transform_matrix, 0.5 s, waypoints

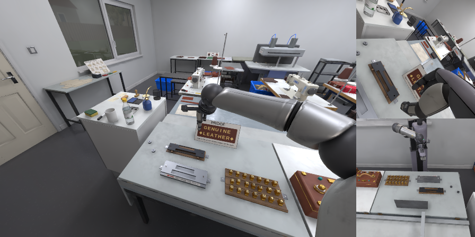R 585 -94 330, -7 4 -100, 100 -6 -8, 19, tips 13 17 105, 13 60 105, 5 37 62, -9 34 56. Base. Camera 140 -1 672, 82 0 -57, 0 -100 0
matrix: 0.066 0.995 -0.075 0.585 0.997 -0.063 0.041 -0.094 0.037 -0.077 -0.996 0.330; gripper: 0.019; thumb: 0.013 0.017 0.105; index: 0.013 0.060 0.105; middle: 0.005 0.037 0.062; ring: -0.009 0.034 0.056
base: 0.000 0.000 0.000

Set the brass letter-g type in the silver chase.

matrix: 0.199 0.979 -0.052 0.559 0.978 -0.196 0.065 -0.237 0.053 -0.064 -0.997 0.169; thumb: 0.012 0.018 0.104; index: 0.012 0.061 0.105
